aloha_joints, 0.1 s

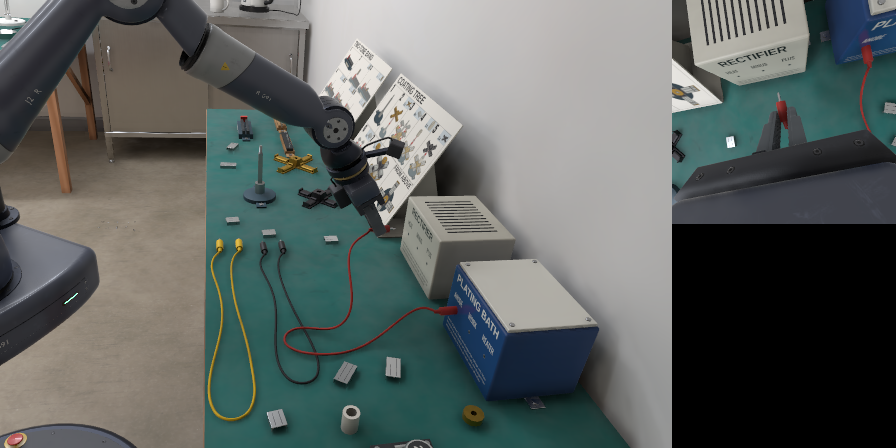R joints -41 52 68 -1 31 3, 556 428 136, 37 31 -87, 63 -78 -1, 13. Torso joints 519. Base. Camera 767 -403 604, -29 83 -48, 92 37 9
[-0.715, 0.903, 1.181, -0.020, 0.548, 0.049, 0.12, 0.519, 0.000, 0.000, 0.000]

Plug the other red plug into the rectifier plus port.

[-0.719, 1.018, 1.091, -0.092, 0.529, 0.175, 0.00, 0.519, 0.000, 0.000, 0.000]
